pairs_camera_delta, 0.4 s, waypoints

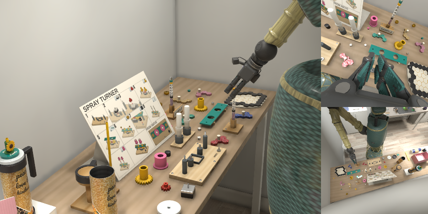R 301 -68 1927, -50 67 55, 40 -39 83, 11. Base. Camera 926, -3 -91 -41

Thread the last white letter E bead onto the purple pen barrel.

position x=+0 y=+18 z=+9 rotation rx=+0.1 ry=+0.0 rz=+0.0 grip=-11 | base forward=+0 left=+0 turn_left=+0.0
